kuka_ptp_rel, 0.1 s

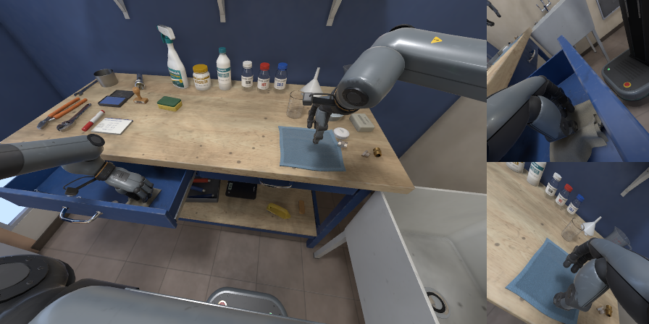R joints 93 77 -80 109 -104 67 -122, 559 -139 293, 0 -1 -100, 100 1 0, 50, tips 17 13 124, 26 79 125, 6 80 125, -16 80 121. L joints 42 96 -74 93 145 -58 -107, 404 436 34, 1 -4 -100, -7 100 -4, 14, tips 17 -32 123, 25 -63 124, 6 -62 125, -14 -63 121. Torso joints 621. Camera 127 11 626, 65 9 -76, 14 -99 0

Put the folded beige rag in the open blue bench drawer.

L: PTP_REL {A1 -0.09, A2 -0.18, A3 -0.02, A4 -0.15, A5 -0.03, A6 0.07, A7 -0.08}
